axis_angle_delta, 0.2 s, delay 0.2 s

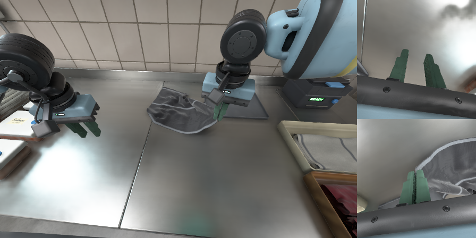R 490 -101 134, 8 -2 -100, 29 96 0, 3. L 426 272 109, 9 2 -100, -15 99 0, 29. Base. Head 3 46. Camera 204 4 405, 70 3 -72, 5 -100 0

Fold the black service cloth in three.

right position: -5.5 -0.5 -3.1; rotation: 0.08 0.26 -0.96 5.0; gripper: 0.5
left position: 0.0 0.0 0.0
